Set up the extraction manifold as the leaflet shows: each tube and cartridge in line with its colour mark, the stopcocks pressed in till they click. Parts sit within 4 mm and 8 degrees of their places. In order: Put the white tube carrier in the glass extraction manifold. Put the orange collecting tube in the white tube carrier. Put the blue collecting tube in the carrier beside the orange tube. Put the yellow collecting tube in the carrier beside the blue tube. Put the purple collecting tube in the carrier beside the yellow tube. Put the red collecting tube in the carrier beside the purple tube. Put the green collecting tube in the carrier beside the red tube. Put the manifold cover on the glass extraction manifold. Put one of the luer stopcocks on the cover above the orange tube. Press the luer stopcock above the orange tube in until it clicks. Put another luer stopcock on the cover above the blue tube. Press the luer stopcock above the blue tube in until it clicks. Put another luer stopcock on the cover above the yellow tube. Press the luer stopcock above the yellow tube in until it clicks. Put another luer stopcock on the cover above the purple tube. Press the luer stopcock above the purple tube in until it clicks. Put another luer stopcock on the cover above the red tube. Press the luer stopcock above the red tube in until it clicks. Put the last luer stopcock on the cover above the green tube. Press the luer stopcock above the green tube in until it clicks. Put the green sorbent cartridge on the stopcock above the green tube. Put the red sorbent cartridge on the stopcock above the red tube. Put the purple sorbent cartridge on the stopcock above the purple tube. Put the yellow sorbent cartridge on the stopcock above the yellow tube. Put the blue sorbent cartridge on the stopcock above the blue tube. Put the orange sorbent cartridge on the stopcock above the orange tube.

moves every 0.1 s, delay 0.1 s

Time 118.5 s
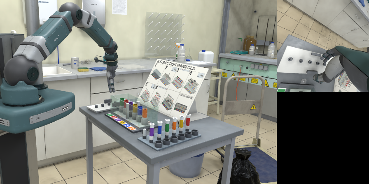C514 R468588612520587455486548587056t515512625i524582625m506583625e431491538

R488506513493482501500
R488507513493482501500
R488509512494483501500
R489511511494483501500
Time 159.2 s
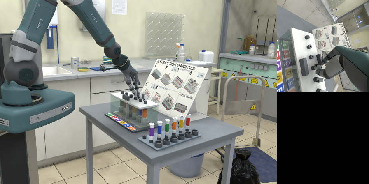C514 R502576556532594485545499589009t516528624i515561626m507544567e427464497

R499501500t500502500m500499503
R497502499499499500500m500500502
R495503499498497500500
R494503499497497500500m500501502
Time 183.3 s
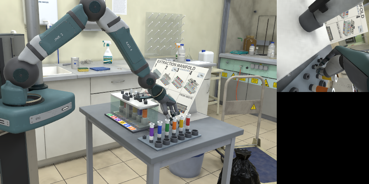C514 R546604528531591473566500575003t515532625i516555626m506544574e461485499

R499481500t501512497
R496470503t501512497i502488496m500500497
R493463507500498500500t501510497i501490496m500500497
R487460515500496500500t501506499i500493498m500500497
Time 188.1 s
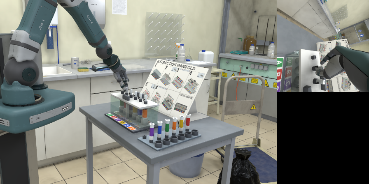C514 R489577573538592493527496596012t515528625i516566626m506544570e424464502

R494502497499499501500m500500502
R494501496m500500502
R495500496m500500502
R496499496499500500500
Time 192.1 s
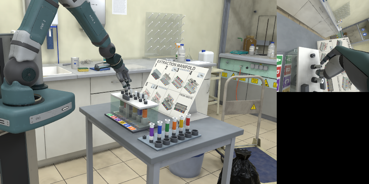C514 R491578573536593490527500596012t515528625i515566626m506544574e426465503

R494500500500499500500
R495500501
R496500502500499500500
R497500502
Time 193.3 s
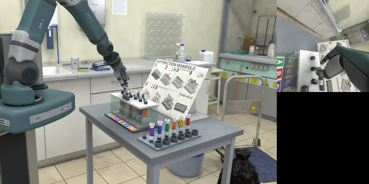C514 R488574574536593491525500597012t515528625i515566626m506544574e423464502

R491499491
R493509493
R497515496
R499516498
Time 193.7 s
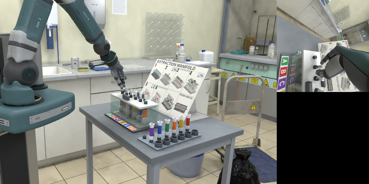C514 R485574571536593491525500597012t515528625i515566626m506544574e421462499

R499510498
R499503496
R499500495
R499500496
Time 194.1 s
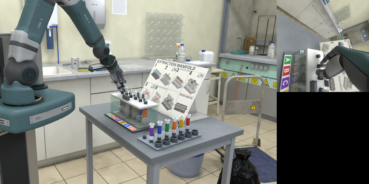C514 R485578569536593491525500597012t515528625i515566626m506544574e422463500

hold
R500500499
hold
hold
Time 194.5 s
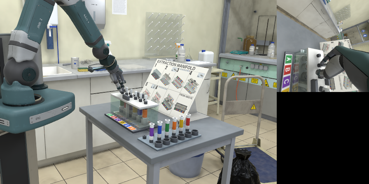C514 R484578569536593490526500597012t515528625i515566626m506544574e422463500

hold
hold
R500499499
hold
hold
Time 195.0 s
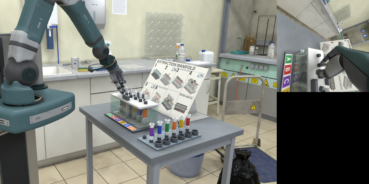C514 R485578569536593490526500597012t515528625i515566626m506544574e422463500

R500500499
hold
hold
hold
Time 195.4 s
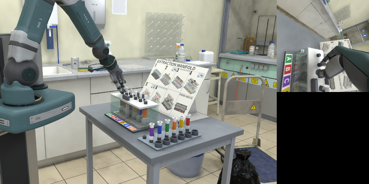C514 R484578568536593490526500597012t515528625i515566626m506544574e422463499

R500498501
R500496502
R500491502
R500487502
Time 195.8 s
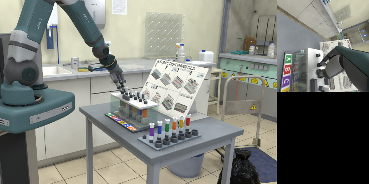C514 R485577569536593490526500597012t515528625i515566626m506544574e422463499

R502487501
R505489499500501500500
R508494498500502500500
R510498498500502500500
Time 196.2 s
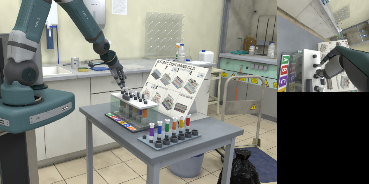C514 R485572569536593490526500597012t515528625i515566626m506544574e420462497

R507502499
R503504500
R500505500
R500504499
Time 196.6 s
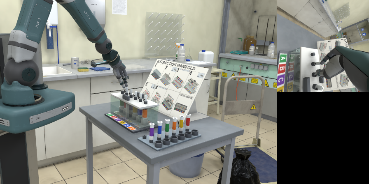C514 R488572569536593490528500596012t515528625i515566626m506544574e421462498

R500503499
hold
hold
R500505499
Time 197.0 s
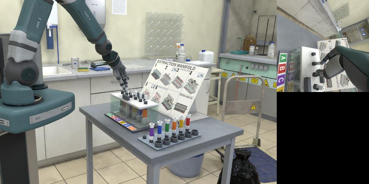C514 R488573569536593490528500596012t515528625i515565626m506544574e421462498

R500508499
R500510498
R500512498
R500513498
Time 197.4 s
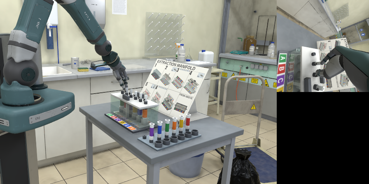C514 R488574569537592491528498596012t515528625i515565625m506544574e422463498

Ri500501500
hold
Ri500502500
R500510498t500494500i500509501
R500506497t500493500i500511501
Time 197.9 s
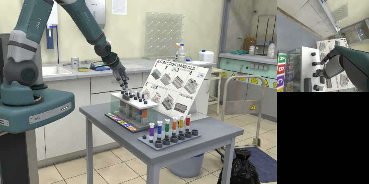C514 R488574569538592492528497596011t515528625i515564624m506544574e422463499

R500501497i500512501
R500496499i500512501
R502490500499501501500
R511486499500503501500i500509501
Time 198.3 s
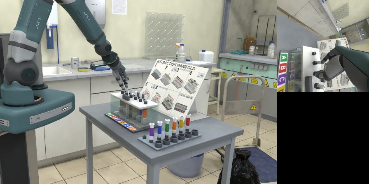C514 R488574568536593490528499596021t515522625i515570625m506544574e421462498

R522486496500506502500i500500501
R537493491501510503500i500495500
R548500487501513503500
R554506483502514503500
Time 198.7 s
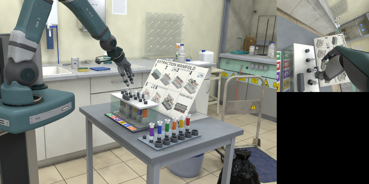C514 R496569566533594488536500593024t515521625i515576626m506544574e423463497

R555508480502515503500i500498500
R554510477502515503500
R553510474502514502500
R552511472502514502500
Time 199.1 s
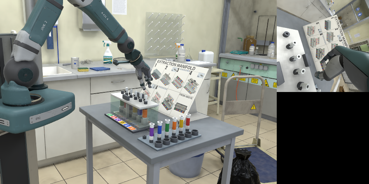C514 R518572559525596484555500584023t515521625i515573626m506544574e435467500

R551511470502513502500
R549513468502513502500
R547516466502513502500
R543520467502512501500
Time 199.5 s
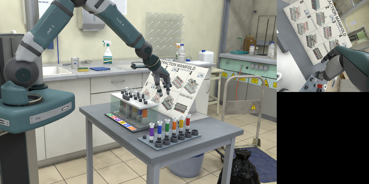C514 R538577547518597482570500571023t515521625i515573626m506544574e447474500

R537524469502511501500
R525525477502508501500
R514522487501505500500
R506513494
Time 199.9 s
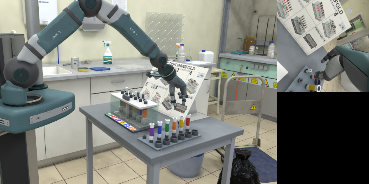C514 R553586535512598483580501560023t515521625i515573626m506544574e458483499

hold
R499501499500500500500
hold
R500501500t500506500i500494500
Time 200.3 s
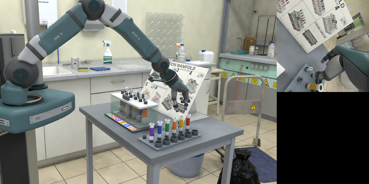C514 R555589534512598483581500558023t515521625i515573626m506544574e461485499

R500508500
R499517500i500494500
R499523500t500505500i500494500
R499524500t500505500i500494500
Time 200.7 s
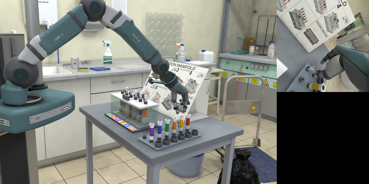C514 R554593534512598483581500558015t515526625i515567626m506544574e462486499

R499523500t500505500i500494500
R500520500t500505500i501493500
R500512500t500505500i501493500
Rt500505500i501493500
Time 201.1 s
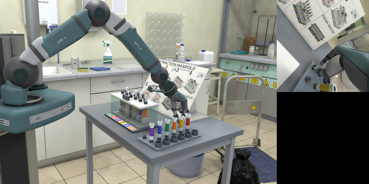C514 R554602534512598483581500558006t515532625i515560626m506544574e466491500

Rt500502499i500497499
Rt501505498i501494497
Rt501509497i502490496m500499497
R500498500t501512497i502488496m500500497
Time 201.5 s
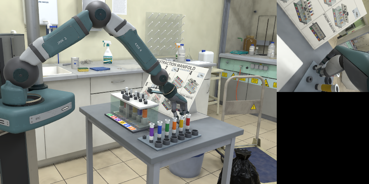C514 R554604534512598483581500558003t515533625i516557626m506544574e466491501

R500489500t501511497m500500497
R499479501t500509497i501490497m500500497
R493469507500498500500t500505498i501493498m500500497
R487462515500497500500t500504499i501495498m500500497
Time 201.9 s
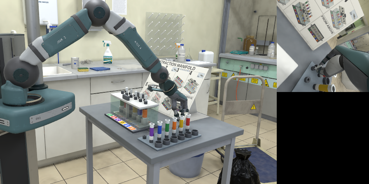C514 R554599534512598483581500558001t515535624i516557626m506544570e464489500

R478462524500495500500m500500497
R470466531500493500500
R465472535500491500500
R462478537500491500500t501507498i501494498
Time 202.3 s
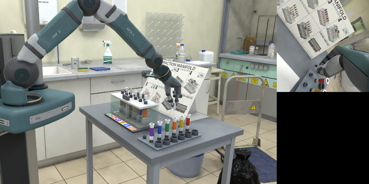C514 R546584543514598484577500564002t515533625i516557625m506544567e454480501

R459482536500491501500t501508498i501493498m500500499
R456484536500490501500t501509497i501492497m500501498
R454485535500490501500t501509497i502490497
R453485533500490500500t501510497i502489496m500501498
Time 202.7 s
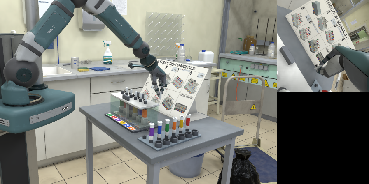C514 R530576558516598486567500574002t515534624i516557626m507544566e444473503

R452485530500490500500m500500498
R450485529500490501500
R449487527500490501500
R448490525500489501500
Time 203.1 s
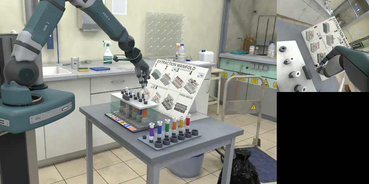C514 R510570570518598488556500583001t515535624i516556625m507545563e433468503

R448495522500489500500
R451501519500490500500
R464510513500493501500
R478516508500496501500
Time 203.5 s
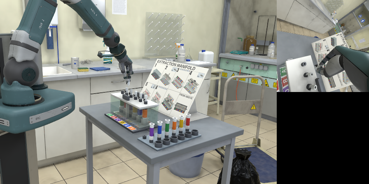C514 R490567579520598491542500591001t515534624i516556625m507545563e424464502

R490512504
R496505502
hold
hold
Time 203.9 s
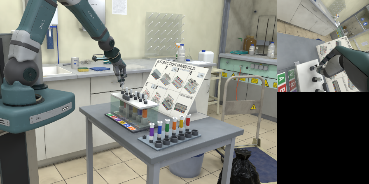C514 R484572581519598492539500592001t515534624i516556625m507545563e423465504

R501501501501502501500
R501503501501503502500
R501505501
R500507500
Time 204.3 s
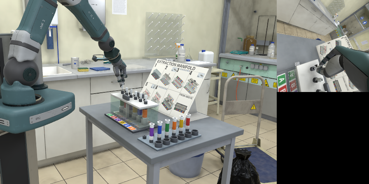C514 R484573582518598492541500591001t515534624i516556625m507545563e424465504

R500508500
R500509500
hold
hold
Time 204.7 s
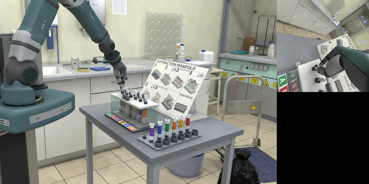C514 R484576582517598492541500591001t515534624i516556625m507545563e425466506

hold
hold
Rt501508498i501492498
Rt500503499i500497499
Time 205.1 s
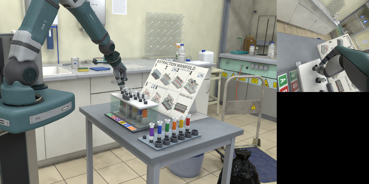C514 R484576582517598492541500591001t515534624i516556625m507545563e425466506

Rt500499500i500501500
Rt500496500i500503499
Rt500495500i500505500
Rt500493500i499508500m500498503
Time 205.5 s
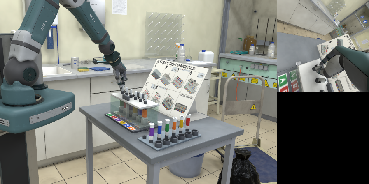C514 R484576582517598492541500591004t515533624i516558626m507545563e425466506

Rt500497500i499506500m500497505
Rm500499507
R499500499
R496502499500497498500m500500504
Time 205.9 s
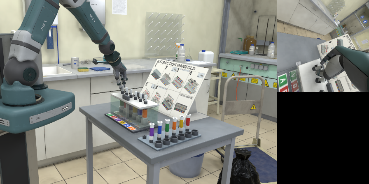C514 R484576582517598492541500591011t515528624i516565625m507542567e425466506

R494503499499494496500m500500502
R493504499498493495500m500500502
R493504498498493495500m500500502
R493502498499494496500
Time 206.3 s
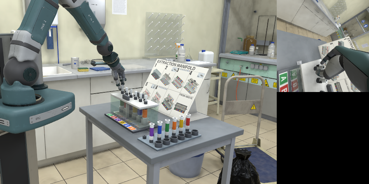C514 R483577582522597492535499594011t515528624i515566625m507543571e425466506

R493500498499495496500m499501502
R494500497499495497500
R495500496499495497500
R496500495499496496500
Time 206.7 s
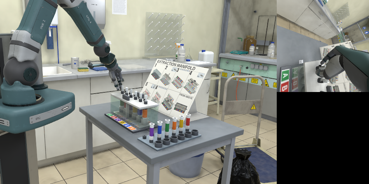C514 R480578581528596493527499596012t515528624i515566625m506543574e423465505

R496500494499496497500
R497500494499496497500
R498500494499496497500
R500500495499497497500
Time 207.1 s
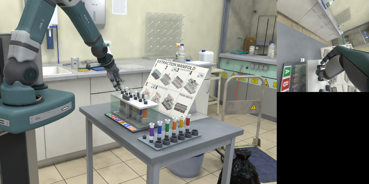C514 R479578578533594493521500598012t515528624i515566625m506543574e422464504

R500500496499498498500
hold
R500500499
hold
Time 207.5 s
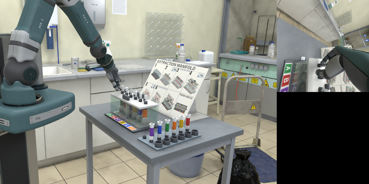C514 R479578577536593493518500598012t515528624i515566625m506543574e421464503

hold
hold
R500500499
R500500498
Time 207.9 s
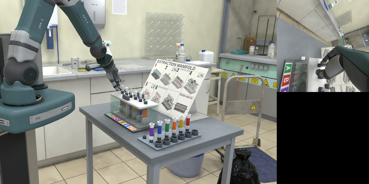C514 R479578577536593493518500598012t515528624i515566625m506543574e421464503

hold
hold
hold
R500499501
R500497502
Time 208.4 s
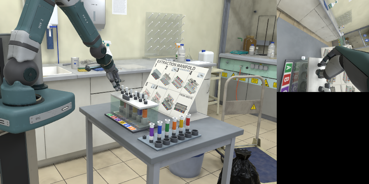C514 R479578576537593493518500598012t515528624i515566625m506543574e421464503

R499492502
R500487501
R502487500
R505489500
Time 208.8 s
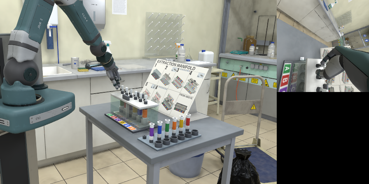C514 R479575577536593493518500598012t515528624i515566625m506543574e420463501

R509494499500501500500
R511498499500502500500
R507502499
R503503499
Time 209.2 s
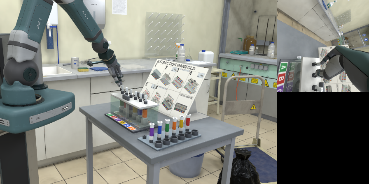C514 R482572577537593492520500598012t515528624i515566625m506543574e420463500

R501504499
R500505499
hold
hold
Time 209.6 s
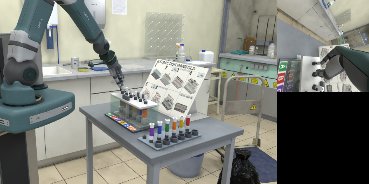C514 R483573577537593492520500598012t515528624i515565625m506543574e421463501

hold
R500506500
R500509500
R500511499i500500501
